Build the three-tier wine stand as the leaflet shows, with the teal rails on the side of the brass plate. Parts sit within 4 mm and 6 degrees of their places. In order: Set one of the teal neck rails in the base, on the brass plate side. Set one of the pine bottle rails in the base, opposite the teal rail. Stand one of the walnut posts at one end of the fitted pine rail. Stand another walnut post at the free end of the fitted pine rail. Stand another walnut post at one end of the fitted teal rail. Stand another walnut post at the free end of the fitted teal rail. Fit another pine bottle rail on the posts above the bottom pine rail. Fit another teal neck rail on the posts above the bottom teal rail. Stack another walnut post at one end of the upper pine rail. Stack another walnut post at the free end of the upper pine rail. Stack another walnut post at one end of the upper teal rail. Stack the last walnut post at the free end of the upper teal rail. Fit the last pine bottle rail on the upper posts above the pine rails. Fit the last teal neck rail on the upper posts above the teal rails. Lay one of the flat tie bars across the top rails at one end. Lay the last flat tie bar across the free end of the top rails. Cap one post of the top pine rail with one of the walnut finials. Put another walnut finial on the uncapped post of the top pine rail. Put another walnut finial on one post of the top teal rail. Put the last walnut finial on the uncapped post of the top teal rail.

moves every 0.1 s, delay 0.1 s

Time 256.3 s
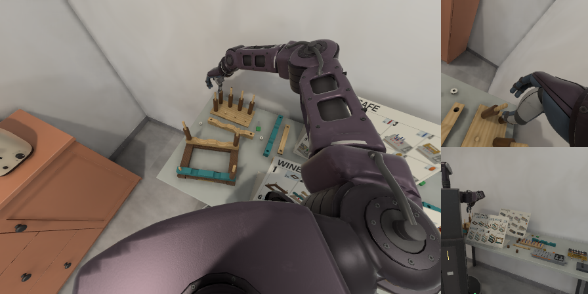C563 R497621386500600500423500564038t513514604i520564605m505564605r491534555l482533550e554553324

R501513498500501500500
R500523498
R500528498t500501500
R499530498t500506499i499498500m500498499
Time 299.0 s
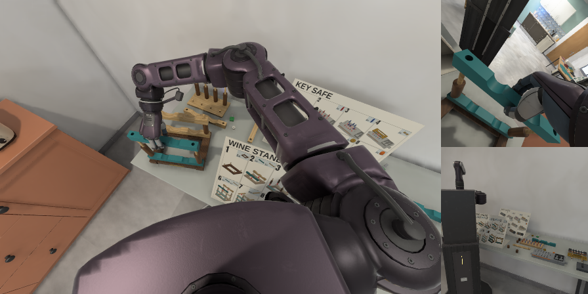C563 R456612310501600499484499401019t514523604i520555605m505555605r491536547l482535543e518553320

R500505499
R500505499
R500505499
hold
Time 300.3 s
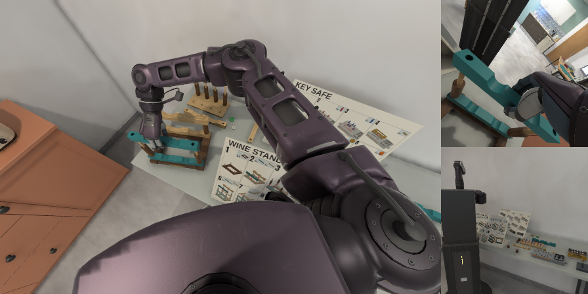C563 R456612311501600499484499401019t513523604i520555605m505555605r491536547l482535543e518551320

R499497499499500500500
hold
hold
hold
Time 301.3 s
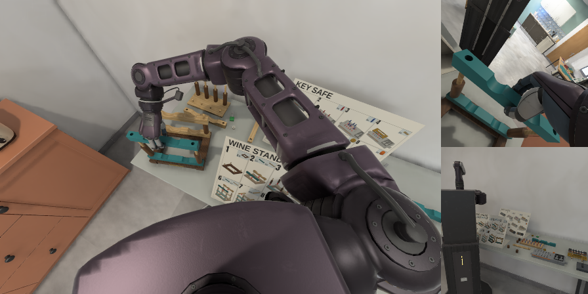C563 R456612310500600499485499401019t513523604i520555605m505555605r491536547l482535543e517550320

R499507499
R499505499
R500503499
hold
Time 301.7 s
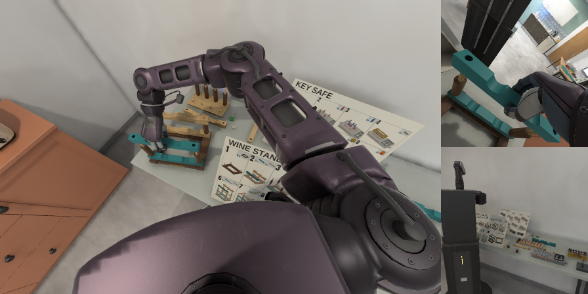C563 R456615310500600500486500401019t513523604i520555605m505555605r491536547l482535543e517552320

hold
hold
R500504499
R500509499
R499513498
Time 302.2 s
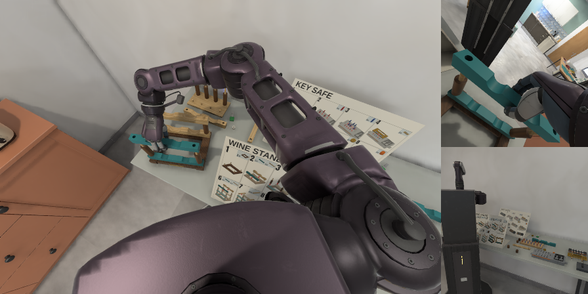C563 R456616311500600500486500401019t513523604i520555605m505555605r491536547l482535543e517553320

R499513498
R500512499
R500512499
R500512499
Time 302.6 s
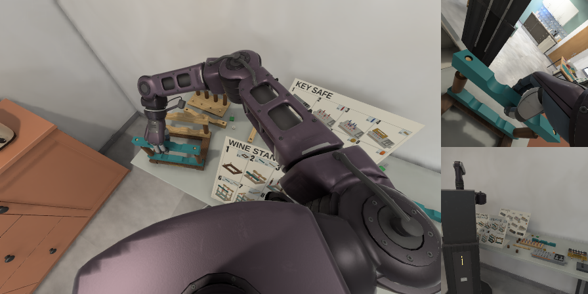C563 R456621310500600500486500401019t513523604i520555605m505555605r491536547l482535543e516556319

R500512499e500513498
R500509499
R500506499t500511497i499494498m500495498
Rt500504499i500498499m500498499
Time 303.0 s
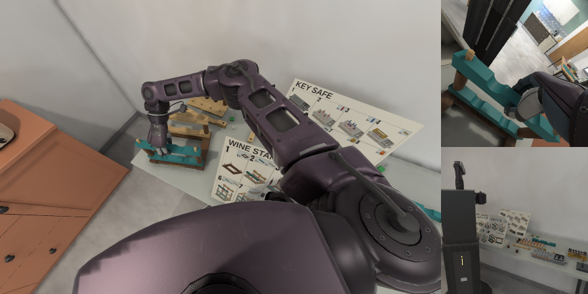C563 R456625311500600500486500401019t513523604i520555605m505555605r491536547l482535543e516561319

Rt500499500i500501500m500501500
Rt500497500i500503500m500504500
Rt500495500i500505500m500505500
Rt500492500i500508500m500508500r500498502l500500502
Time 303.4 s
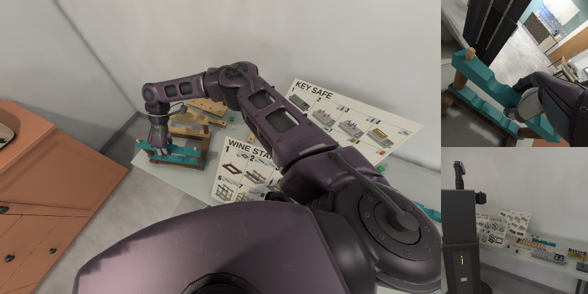C563 R456626311500600500486500401024t513520604i520557605m505558605r491536547l482535543e516561319

Rt500495500r500498505l500499503
Rr500500504l500498505
Rr500500503l500499503
Rl500500502
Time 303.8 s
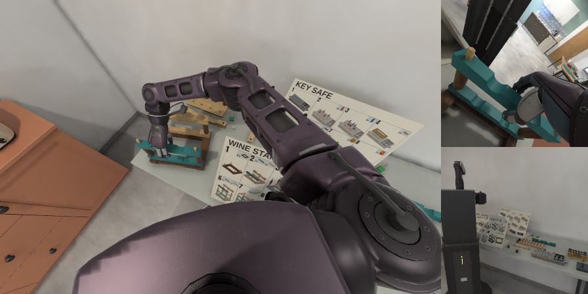C563 R456626311500600500486500401037t513515604i520564605m505565605r491535551l482533547e516561319

Rr500500502l501500501
Rl501500501
Rr500500502l500500501
Rl500500501
Rl500500501
Rr500500501
hold
Rr500499501
R499495499
R499487499
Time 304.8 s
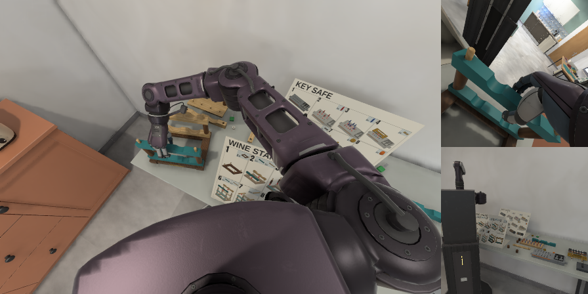C563 R456626311500600500486500401038t513515604i520565605m505565605r491534556l482533550e516561319

R502477499500502500500
R506471499501507500500
R510470500501513501500
R513473500501517501500e532476510
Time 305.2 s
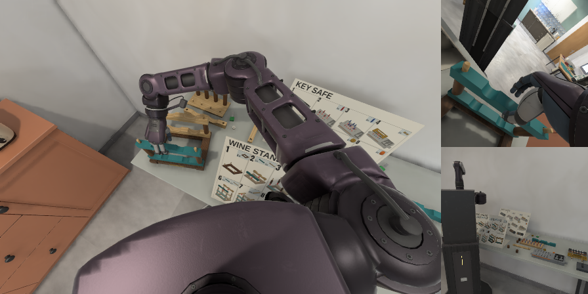C563 R457617311500600501480501402038t513515604i520565605m505565605r491533556l482533550e519557320

R516477500500519501500
R517480500501520500500
R517482500501520500500
R517482501501520501500
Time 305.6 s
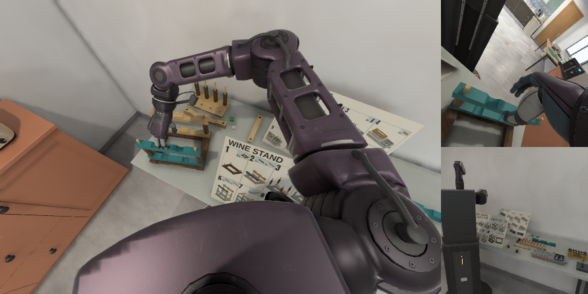C563 R463609311499600502457502410038t513515604i520565605m505565605r491533556l482533550e532549324

R519482501501520501500
R520482501501520501500e535477498
R522482502502520500500
R524482503502520500500
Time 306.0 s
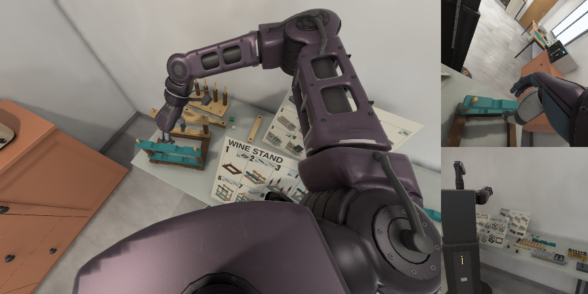C563 R470602312499600504434503425038t513515604i520565605m505565605r491533556l482533550e545541324

R527481503503520500500
R530480505503519500500
R532480506504519500500e539474484
R533481506504520500500e538472480
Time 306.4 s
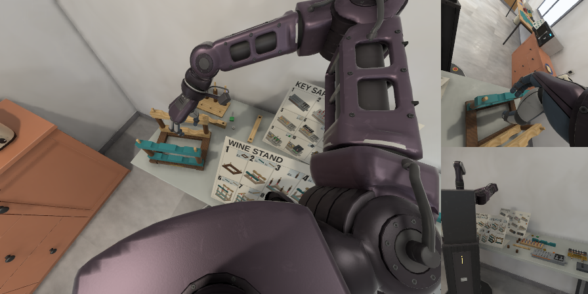C563 R481595314500600508417505445038t513515604i520565605m505565605r491533556l482533550e560532321

R530483505504519500500e533476480
R525486504503517499500
R519490504502514499500
R513493503501510499500
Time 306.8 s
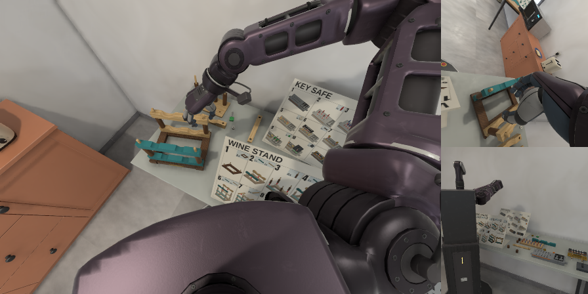C563 R492589317503599513406507467038t513515604i520565605m505565605r491533556l482533550e573523314

R508496501500506499500
hold
hold
hold
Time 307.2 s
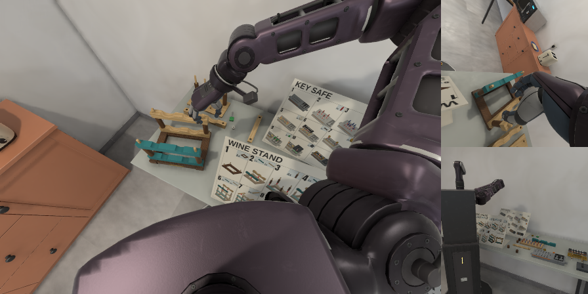C563 R495588318504599513404508474038t513515604i520565605m505565605r491533556l482533550e577521311

hold
hold
R499500500
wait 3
B503502497
B511507488
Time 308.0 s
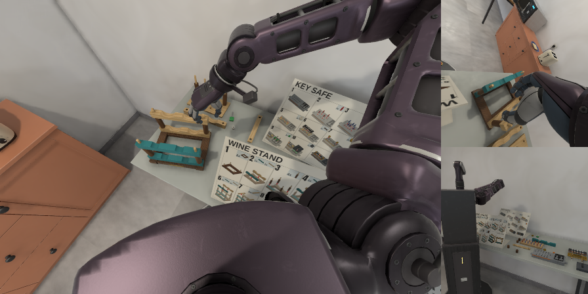C563 R495588318505599513404508474038t513515604i520565605m505565605r491533556l482533550e577521311

B522515475
B533523463
B542528454
B549532447
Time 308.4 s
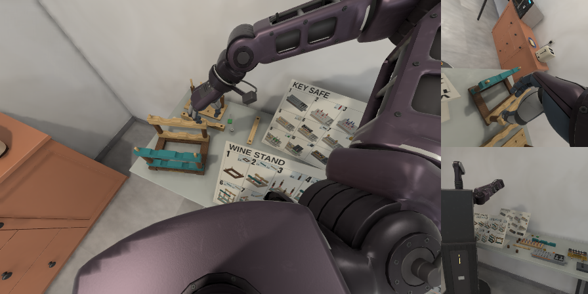C563 R495587318504599513404508474038t513515604i520565605m505565605r491533556l482533550e575521312

B554534442
B553534442
B550532444
B544528452
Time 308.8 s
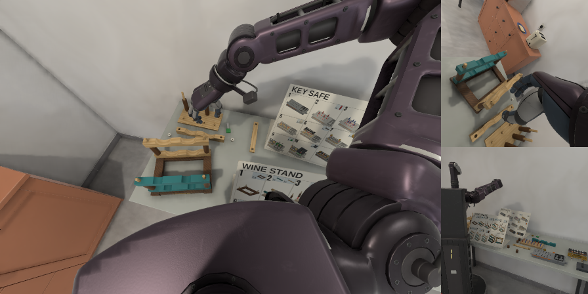C563 R496588318505599513404508474038t513515604i520565605m505565605r491533556l482533550e577521311

B536523461
B525517472
B513510484
hold
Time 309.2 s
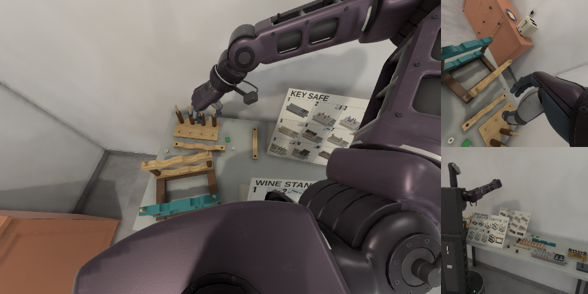C563 R496588318505599513404508474038t513515604i520565605m505565605r491533556l482533550e578521310

hold
hold
hold
hold
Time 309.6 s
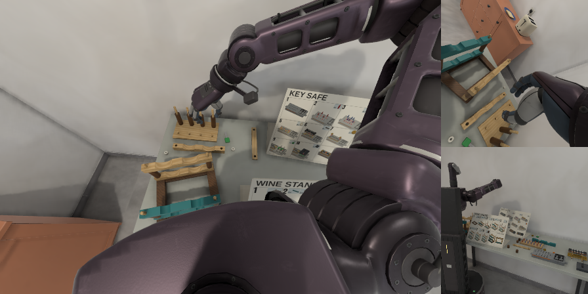C563 R496587318504599513404508474038t513515604i520565605m505565605r491533556l482533550e577521311

hold
hold
hold
hold
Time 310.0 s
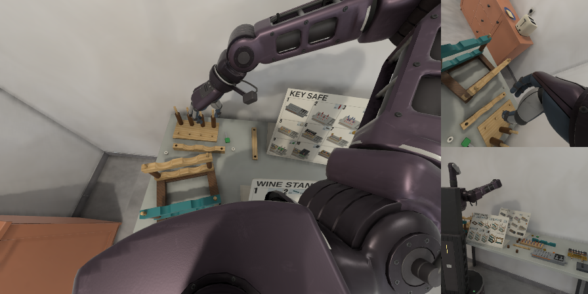C563 R495588318505599513404508474038t513515604i520565605m505565605r491533556l482533550e577521311

hold
R497501503500503500500
R495503507500507500500
R493505513500511500500
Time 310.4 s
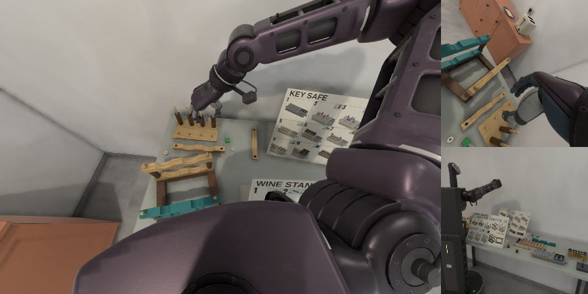C563 R495588319505599513403508476038t513515604i520565605m505565605r491533556l482533550e577521311

R491506518499514501500
R489508523499517501500
R488511527499518502500e488506508
R487513531499518502500e486510510
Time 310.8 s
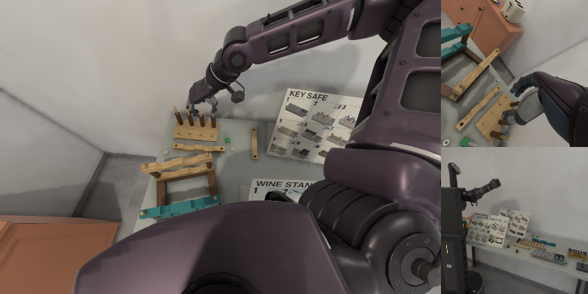C563 R492591326506599510400507495038t513515604i520565605m505565605r491533556l482533550e573520313

R486515534498519503500e485513511
R486518536498519503500e484517512
R486521536498519503500e483522513
R487525536498519503500e482521512
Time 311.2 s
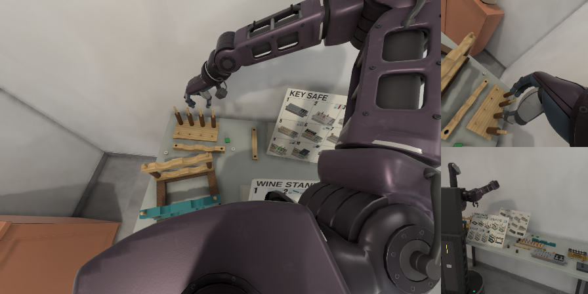C563 R487597339505600505402504519038t513515604i520565605m505565605r491533556l482533550e567525317

R489528536498519503500
R490531535499519502500e482524510
R492533533499518502500e483531510
R494534528500517502500e485531508
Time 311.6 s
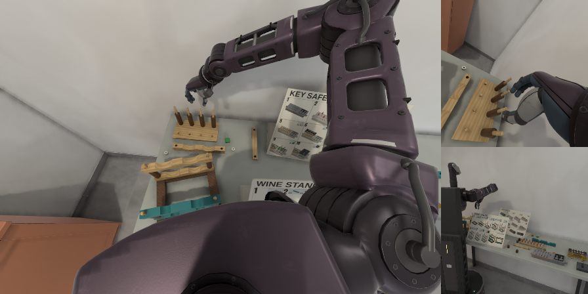C563 R482608353503600501410502543038t513515604i520565605m505565605r491533556l482533550e560533321

R496531523500514502500
R497526514500509501500
R498520507500505501500
R499513502
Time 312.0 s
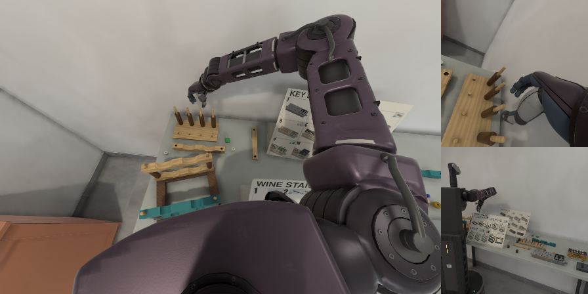C563 R481619361501600499418501557038t513515604i520565605m505565605r491533556l482533550e554543323

R500507500501501500500
hold
hold
hold
